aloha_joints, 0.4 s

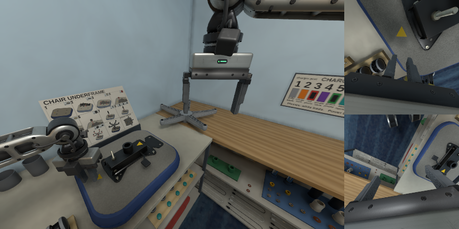R joints 134 25 -103 90 -50 98 -117, 395 -84 432, 0 0 -100, 0 100 0, 110. L joints 67 70 -70 116 -98 92 54, 384 306 158, 1 0 -100, 15 -99 0, 24. Torso joints 385. Base. Head 2 27. Camera 132 3 547, 89 3 -46, 3 -100 0
[1.175, 1.219, -1.222, 2.031, -1.713, 1.599, 0.936, 0.22, 2.344, 0.434, -1.793, 1.566, -0.877, 1.702, -2.043, 1.00, 0.385, 0.000, 0.000, 0.000, 0.031, 0.474]

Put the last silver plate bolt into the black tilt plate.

[1.044, 1.569, -1.241, 2.117, -1.681, 1.400, 0.960, 0.22, 2.344, 0.433, -1.794, 1.565, -0.878, 1.702, -2.043, 1.00, 0.385, 0.000, 0.000, 0.000, 0.031, 0.474]
